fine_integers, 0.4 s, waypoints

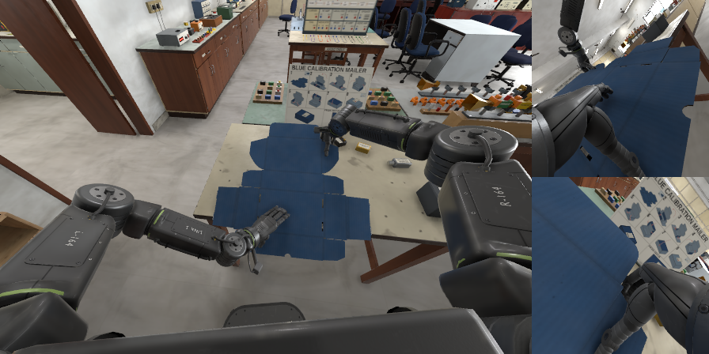R 690 -287 105, -4 1 -100, 99 -16 -4, 50, tips 13 -31 89, 16 28 86, 4 34 87, -8 29 82, -18 35 85. L 385 -55 -9, 27 -32 -91, -58 69 -42, 81, tips 12 31 89, 18 -110 89, 3 -110 91, -11 -111 87, -26 -106 69. Base. Head -4 50. Camera 131 -6 592, 64 -4 -77, -7 -100 0
69035,-28664,10520,-23708,-20117,397,4970,1262,-3123,8873,1621,2835,8641,448,3378,8692,-810,2900,8205,-1808,3511,8460,38463,-5511,-857,-10030,27545,-6115,8060,1217,3127,8860,1814,-10986,8936,347,-11048,9101,-1063,-11096,8724,-2602,-10574,6907,0,0,0,-693,8721

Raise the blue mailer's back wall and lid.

67250,-28375,9934,-23538,-20403,312,4740,1255,-3130,8868,1608,2753,8613,462,3068,8477,-822,2903,8195,-1598,3244,8002,37530,-5728,-1353,-10585,28599,-3096,8060,1164,3040,8878,1804,-10991,8980,375,-11009,9093,-1059,-11097,8721,-2596,-10583,6916,7,5,1,-694,8719
